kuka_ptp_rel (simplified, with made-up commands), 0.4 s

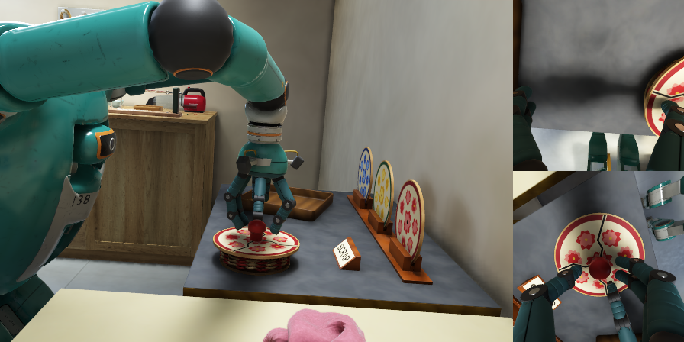R joints 121 49 -90 104 100 -76 -80, 466 -44 73, 0 1 -100, -94 35 0, 47, tips 0 -32 145, 12 32 146, -12 32 147. L joints 118 55 -92 109 -84 77 -12, 462 104 46, -1 6 -100, 1 -100 -6, 126, tips 0 94 133, 12 -94 134, -12 -94 134. Torso joints 398. Base. Camera 486 -883 338, -3 98 -20, 100 5 6

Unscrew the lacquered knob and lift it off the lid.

R: PTP_REL {A1 2.10, A2 0.40, A3 -2.88, A4 0.68, A5 1.19, A6 2.44, A7 47.37}
R: GRIP(47.9)
